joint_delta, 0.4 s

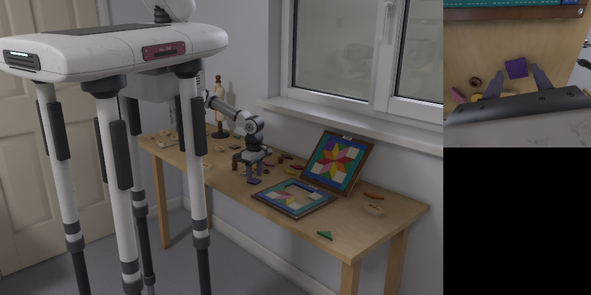R joints -55 96 114 137 104 70 5, 545 -53 29, 0 -1 -100, -100 -2 0, 59. Torso joints 622. Base. Camera -643 -947 741, 69 62 -36, 66 -75 -4

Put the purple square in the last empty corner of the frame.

R501492515494516495500482 B500500500
